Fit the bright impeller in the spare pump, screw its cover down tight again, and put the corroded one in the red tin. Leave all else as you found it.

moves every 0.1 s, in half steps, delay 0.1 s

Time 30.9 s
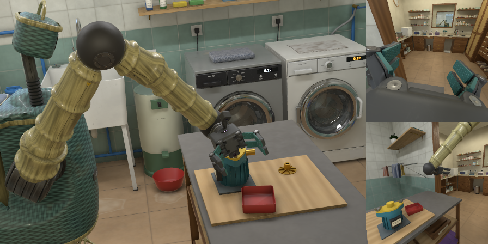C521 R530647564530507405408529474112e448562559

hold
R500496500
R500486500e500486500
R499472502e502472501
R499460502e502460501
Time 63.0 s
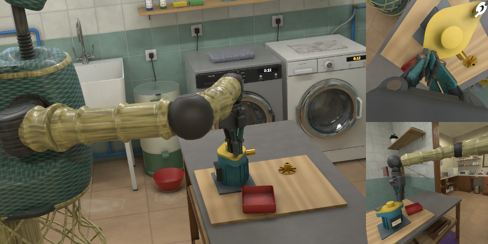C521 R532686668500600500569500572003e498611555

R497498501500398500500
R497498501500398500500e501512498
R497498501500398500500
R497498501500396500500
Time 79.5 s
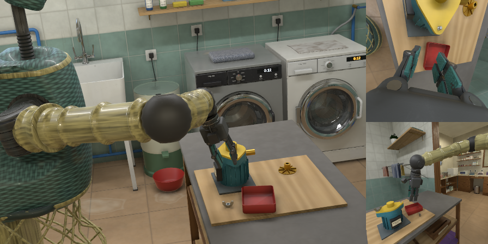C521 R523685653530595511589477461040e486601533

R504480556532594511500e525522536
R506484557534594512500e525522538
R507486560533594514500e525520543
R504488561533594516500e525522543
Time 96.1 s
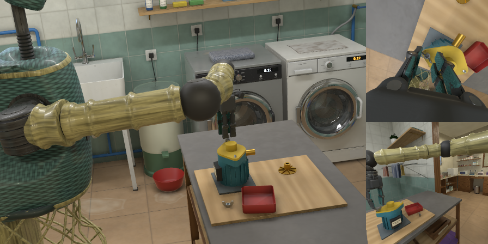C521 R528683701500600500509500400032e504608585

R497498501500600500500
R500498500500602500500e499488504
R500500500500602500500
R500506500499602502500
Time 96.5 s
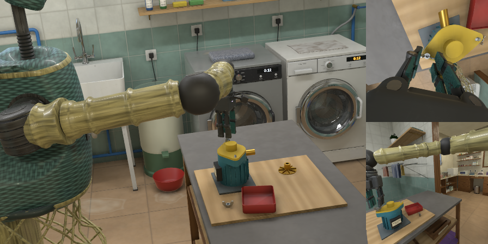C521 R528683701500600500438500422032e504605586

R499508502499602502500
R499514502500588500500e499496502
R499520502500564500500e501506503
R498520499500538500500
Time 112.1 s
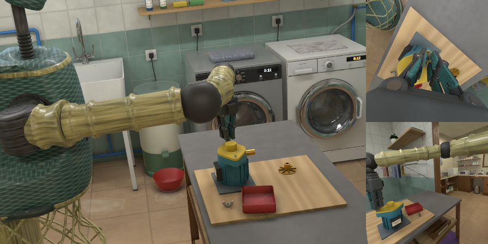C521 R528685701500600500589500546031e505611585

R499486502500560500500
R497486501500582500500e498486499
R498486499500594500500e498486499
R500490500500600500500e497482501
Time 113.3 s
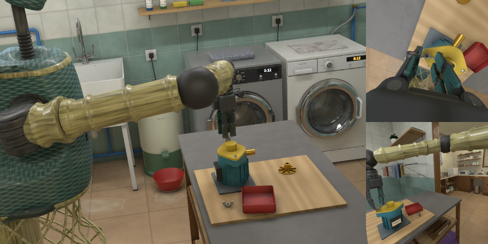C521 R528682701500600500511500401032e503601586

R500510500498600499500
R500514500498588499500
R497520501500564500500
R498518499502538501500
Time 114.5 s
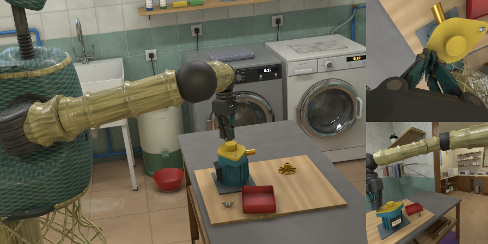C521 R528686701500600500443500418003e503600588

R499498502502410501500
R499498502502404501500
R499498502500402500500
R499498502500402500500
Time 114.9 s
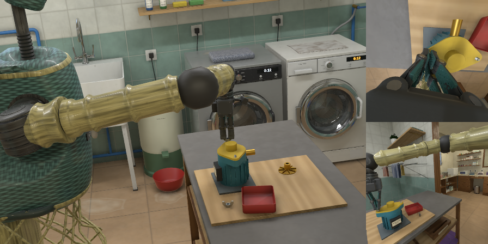C521 R528686701500600500507500400003e504603587

R499498502500402500500
R499498502502402501500e503522492
R499498502503402499500
R500500500501402498500
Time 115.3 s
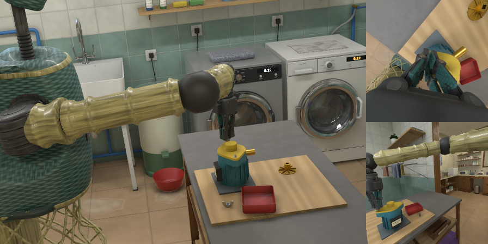C521 R528686702500600500572500430003e504607586

R498500499500402500500
R498498499500408500500
R500498500500442500500
R500498500500478500500e501512496
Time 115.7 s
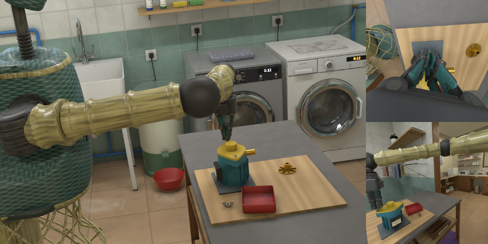C521 R527685701500600500600500491003e504608586

R500500500
hold
hold
hold
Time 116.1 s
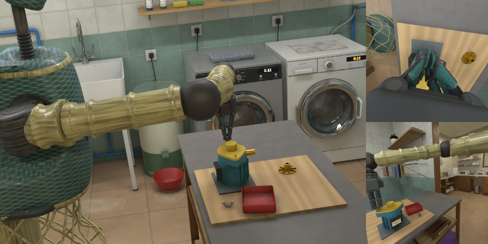C521 R528685701500600500600500495003e504610585

R500498500500502500526
R500496500500506500500
R500490500500532500500
R500486500500564500500
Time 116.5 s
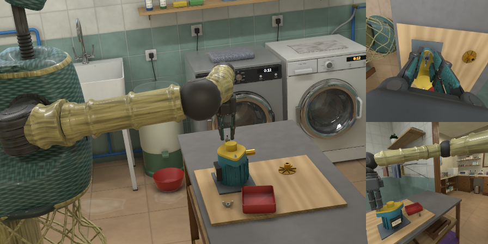C521 R528685701500600500599500485032e504609585

R499484502500586500500
R499486502500596500500
R500492500500600500500
R500498500499598502500
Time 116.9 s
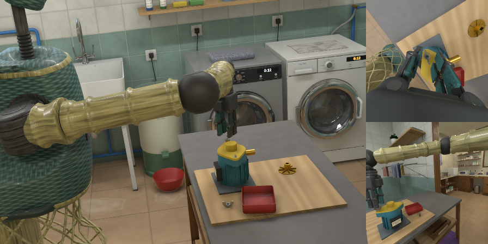C521 R528682701500600500567500425032e504604586

R500498500499596502500e498486506
R499498502500598500500
R497500501500598500500
R498500499500596500500e497482503
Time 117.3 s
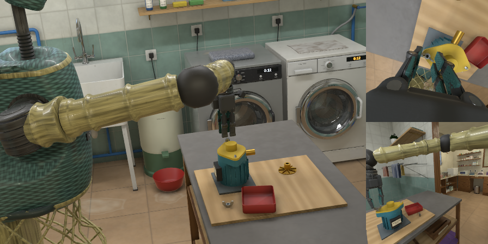C521 R528682701500600501500501400032e503600587

R500500500498596499500
R500500500500596500500
R499504502500598500500
R500508500499600502500e497486508
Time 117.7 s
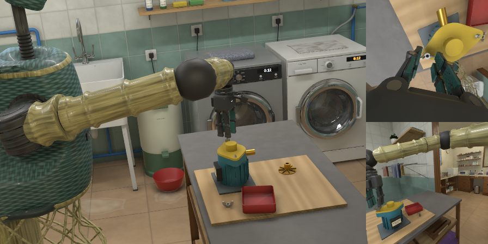C521 R528682701500600500434500425032e502595588

R500516500499584502500e500496506
R500524500500562500500e500500506
R500516500500534500500e501502504
R498506499500512500500
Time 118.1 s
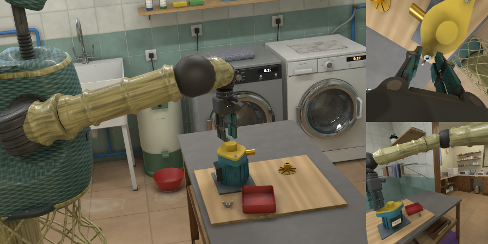C521 R528686701500600500407500463032e502595590

hold
hold
R500500500500496500468
R500498500500486500500
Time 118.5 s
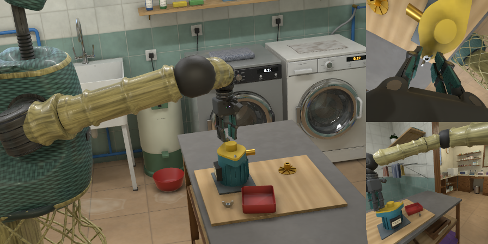C521 R528686701500600500407500463031e502595589

R500498500500458500500
R500498500500428500500
R500500500500410500500
R500498500501404498500
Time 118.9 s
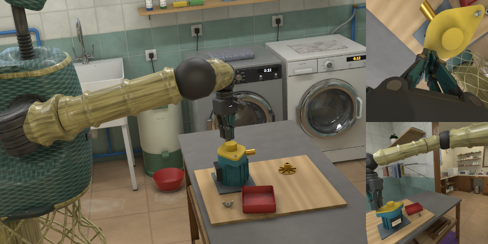C521 R528686701499600500434500425003e503597589

R500498500501402498500
R500498500500402500500e505526493
R499498502500402500500
R500500500500402500500
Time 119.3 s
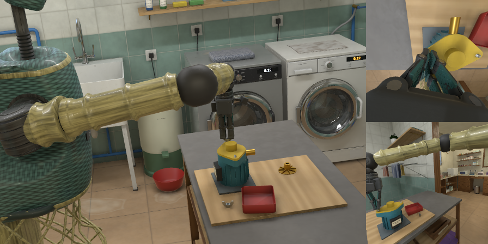C521 R528686701500600500501500400003e503602587

R499498502500402500500
R499498502500402500500
R499498502500402500500
R500500500500410500500e503522492
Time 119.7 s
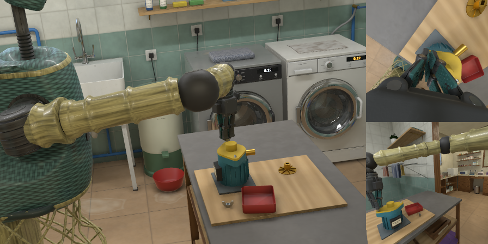C521 R528685701500600500568500426003e504605587

R500500500502444501500
R500500500502478501500
hold
hold
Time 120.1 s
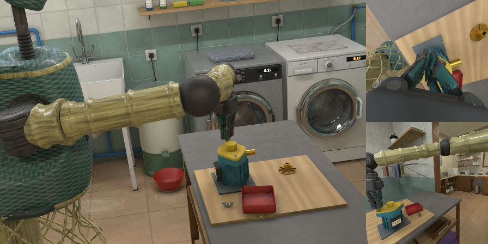C521 R528685701500600500584501446003e504607586

R503474499501500498500
R513452494502498494500
R543456475510496482500
R575478456517492468500
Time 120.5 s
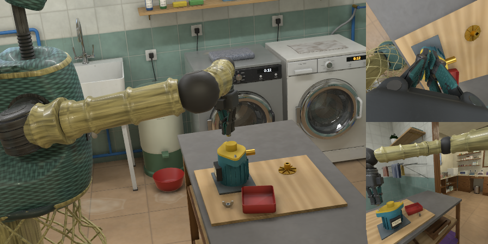C521 R532678699506600503585497447003e503603582

R594500442520490460500
R599520441516490459500
R599536441509488469500
R598548443500488483500e496536463
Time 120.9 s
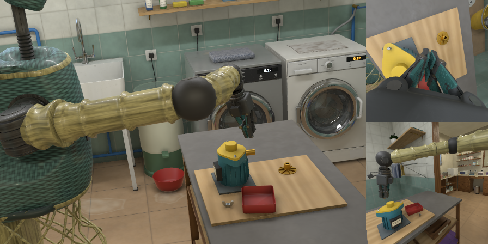C521 R552681687530594516586480453003e500604566

R594564444492488493500e501542484
R583578449489488501500e506548500
R566588457485490518500e512554525
R547594468480490533500e518560553
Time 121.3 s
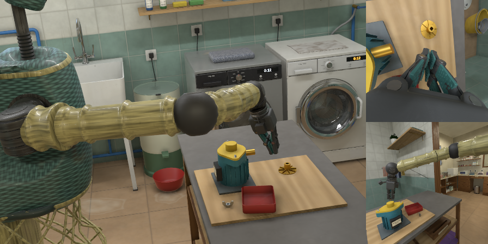C521 R570697676526596511591480463003e502615566

R530594481481490538500
R517590489484492535500
R505572493490494524500
R501550498494496511500
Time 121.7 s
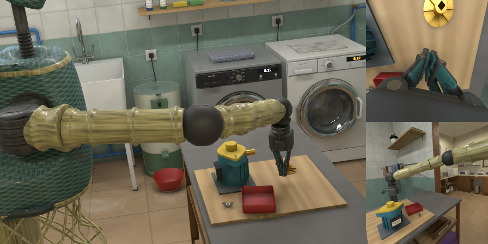C521 R575716673501600501595499470003e505627579

R500532500
R498522499
R500512500
hold
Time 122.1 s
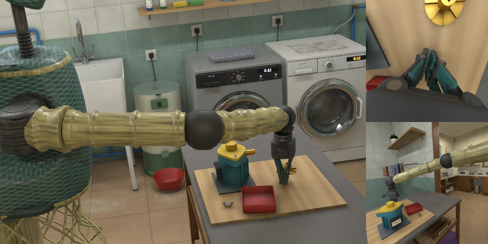C521 R575720672500600500596500470003e505630581

hold
R500506500500500500540
R500504500500500500540
R500504500502500501540
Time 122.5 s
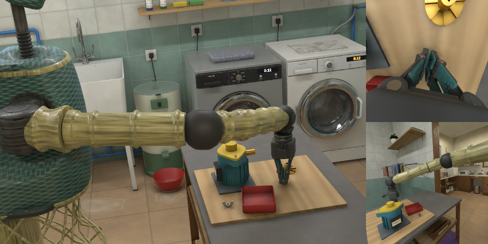C521 R575720672500600499596500470021e505630581

R500496500502500501540
R500474500501504496521
R499450502503506492500
R500426500509514480500
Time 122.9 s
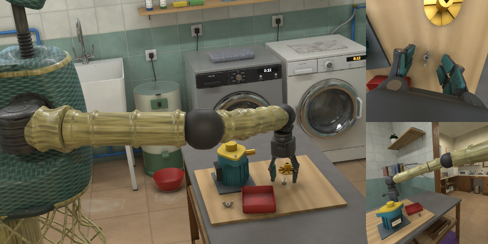C521 R575716673502600501595498468064e505627579

R502410501516520467500
R499400502520524460500
R490396503521528463500e479436433
R467398510518530479500e480446449
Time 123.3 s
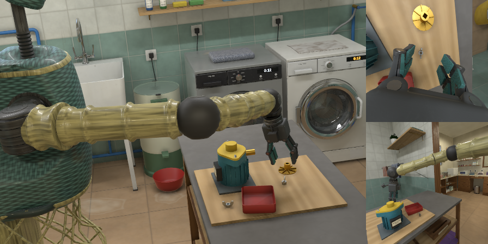C521 R574695673530595511584479451064e501613565

R444404516517532495500
R418424522516534503500
R398450526514534509500
R386468528512532515500
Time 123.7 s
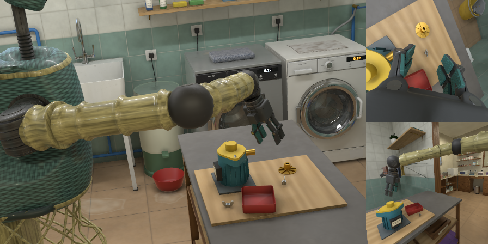C521 R558679677534593514569486429064e498603558

R384480530511532518500e498490499
R391490528510528514500
R405498524510524508500
R430508518509518503500
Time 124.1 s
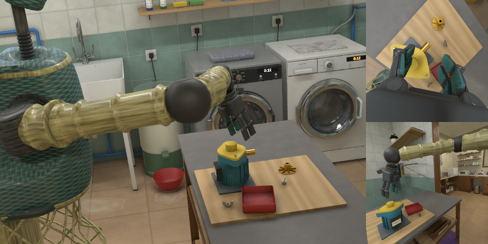C521 R535676682529594516553497416064e497600558

R456516512506510502500
R479516505501504503500
hold
hold
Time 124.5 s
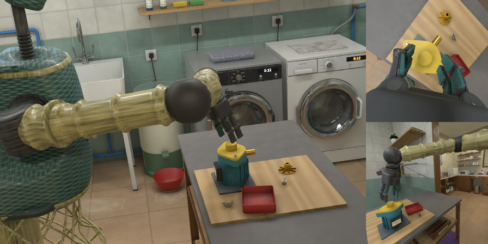C521 R529678684529594516549500413064e497601558

R499498502500500500500
hold
R499504502
R499522502
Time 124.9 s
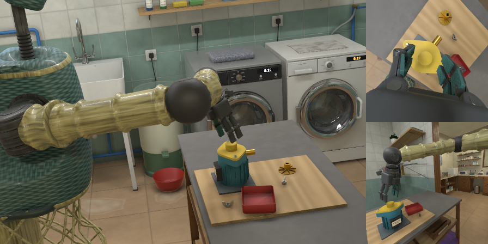C521 R529678684529594516549500413064e497601558

R501540503
R501548503
R501542503e506528502
R499524502
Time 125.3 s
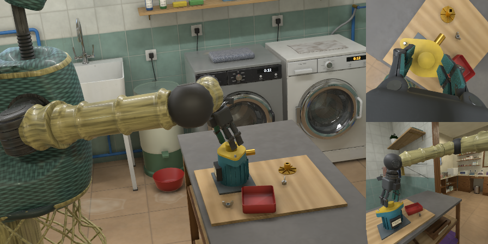C521 R529687685529594516549500413064e499606559

hold
hold
R500500500500500500460
R500500500500500500460
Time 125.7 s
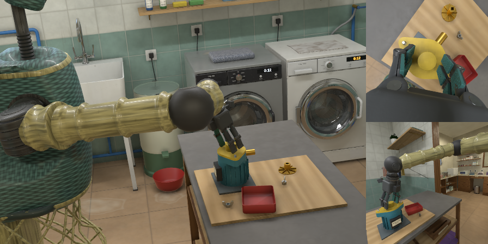C521 R529688685529594516549500413063e499607559

R500500500500500500460
R500500500500500500460
R500500500500500500490
R500500500500500500490
R500496500500500500490
R500484500
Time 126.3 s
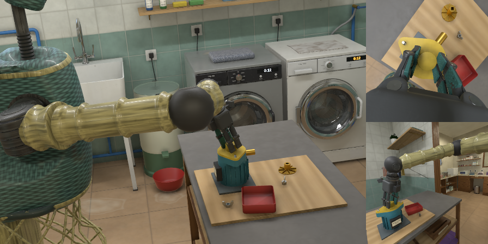C521 R529688685529594517549500413040e499607559

R500468500
R506456496
R517456487500502500500
R543464466500506500500
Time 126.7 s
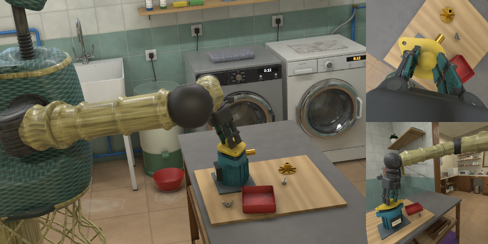C521 R530681684529594517549500413040e497602558

R570476446500508500500e487502464
R587484433500510500500
R592494430500510500500
R594504431501510498500
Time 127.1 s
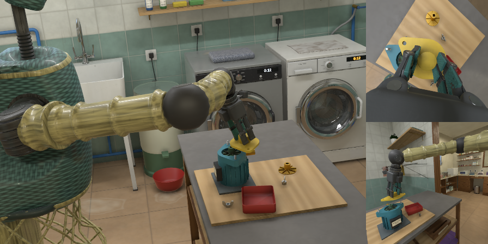C521 R546677672530594515543501410040e495603550

R591516434499512497500
R587530433498512499500
R583542438500512500500
R575560443501512498500e503542492
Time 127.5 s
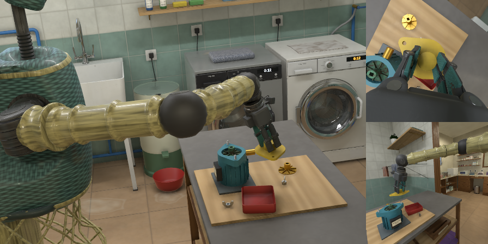C521 R565682657531594512536500407040e494607546

R564578450499512497500e505550498
R549596462501512498500e509558505
R536600475501512498500e511556512
R520594486501510498500
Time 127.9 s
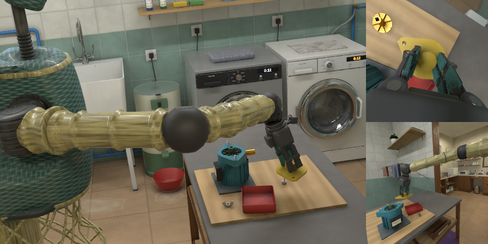C521 R578700647532594510527501404040e495619546

R508582494499506497500
R500562500498504499500
R499542502500502500500
R499526502
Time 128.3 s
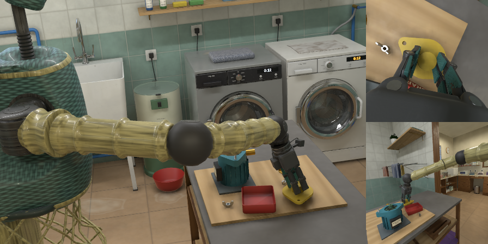C521 R581716646533594507523500403040e496626548

R497520501
R497510501
hold
hold
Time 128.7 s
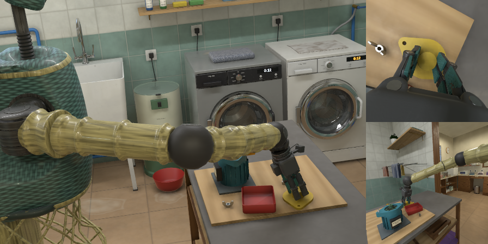C521 R581719646533594508523500403040e496627549

R497504501500500500523
R497502501
hold
R500496500
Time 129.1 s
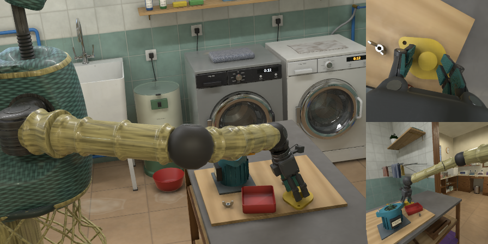C521 R580719646533594508523500403063e496627549

R500480500
R500460500
R495438502499500502500
R489422507499500504500e499464497
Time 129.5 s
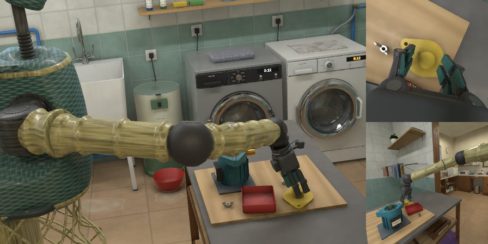C521 R580712646532594508523500403063e496623548

R479408518500500500500e494456492
R464404530503500497500e491450489
R447414543504500495500e493456491
R433430553505500498500e496464499
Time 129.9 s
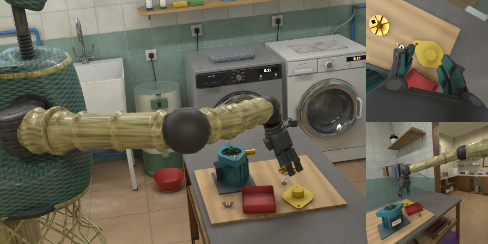C521 R573692652534594509523501403063e494613545

R424446560504500499500
R418464565503498503500
R415474568502498507500
R413482569500500513500
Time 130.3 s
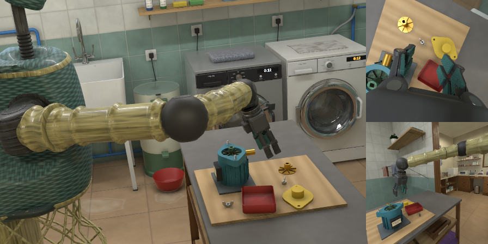C521 R555683665533594512523504403063e495607549

R411486568495500526500e519488555
R414488563488500536500e523496567
R423492558485498537500e524498576
R433498553486498533500
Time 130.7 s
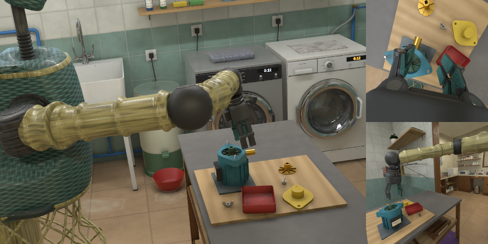C521 R537681679512599505523502403063e499605562

R451510538490500524500
R469518523495500515500
R484512509
R495504502
